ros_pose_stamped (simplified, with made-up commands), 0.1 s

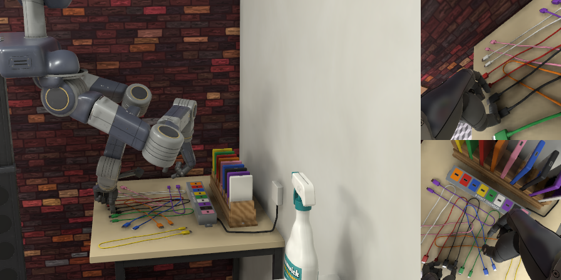R 423 -35 147, -59 31 -74, 75 -11 -65, 10, tips 15 29 125, 15 64 126, 6 44 75, -10 40 66, -21 39 59. L 237 70 0, 1 9 -100, -5 -99 -9, 13, tips 18 -27 106, 18 -67 108, 6 -44 75, -10 -40 66, -22 -39 59. Base. Camera -71 -1752 739, 34 91 -26, 94 -35 -1
right_pose: {position: {x: 0.4233, y: -0.0350, z: 0.1469}, orientation: {x: -0.732, y: -0.580, z: 0.145, w: 0.327}}
right_gripper: {position: 0.0098}
right_thumb: {thumb_x: 0.0152, thumb_y: 0.0290, thumb_z: 0.1246}
right_index: {index_x: 0.0153, index_y: 0.0639, index_z: 0.1257}
right_middle: {middle_x: 0.0063, middle_y: 0.0436, middle_z: 0.0748}
right_ring: {ring_x: -0.0100, ring_y: 0.0396, ring_z: 0.0664}
right_little: {little_x: -0.0210, little_y: 0.0394, little_z: 0.0592}
left_pose: {position: {x: 0.2370, y: 0.0703, z: 0.0001}, orientation: {x: -0.999, y: 0.025, z: -0.003, w: 0.046}}
left_gripper: {position: 0.0134}
left_thumb: {thumb_x: 0.0177, thumb_y: -0.0271, thumb_z: 0.1065}
left_index: {index_x: 0.0176, index_y: -0.0672, index_z: 0.1076}
left_middle: {middle_x: 0.0062, middle_y: -0.0439, middle_z: 0.0746}
left_ring: {ring_x: -0.0103, ring_y: -0.0402, ring_z: 0.0663}
left_little: {little_x: -0.0217, little_y: -0.0389, little_z: 0.0595}
base: {forward: 0.0000, left: 0.0000, turn_left: 0.000}

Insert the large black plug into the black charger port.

right_pose: {position: {x: 0.4231, y: -0.0352, z: 0.1471}, orientation: {x: -0.732, y: -0.580, z: 0.145, w: 0.327}}
right_gripper: {position: 0.0096}
right_thumb: {thumb_x: 0.0151, thumb_y: 0.0291, thumb_z: 0.1246}
right_index: {index_x: 0.0152, index_y: 0.0640, index_z: 0.1258}
right_middle: {middle_x: 0.0063, middle_y: 0.0437, middle_z: 0.0748}
right_ring: {ring_x: -0.0102, ring_y: 0.0398, ring_z: 0.0661}
right_little: {little_x: -0.0206, little_y: 0.0394, little_z: 0.0591}
left_pose: {position: {x: 0.2429, y: 0.0703, z: -0.0012}, orientation: {x: -0.999, y: 0.025, z: -0.004, w: 0.046}}
left_thumb: {thumb_x: 0.0178, thumb_y: -0.0273, thumb_z: 0.1065}
left_index: {index_x: 0.0175, index_y: -0.0675, index_z: 0.1080}
left_middle: {middle_x: 0.0062, middle_y: -0.0440, middle_z: 0.0746}
left_ring: {ring_x: -0.0104, ring_y: -0.0404, ring_z: 0.0671}
left_little: {little_x: -0.0214, little_y: -0.0389, little_z: 0.0593}
base: {forward: -0.0002, left: -0.0002, turn_left: 0.000}
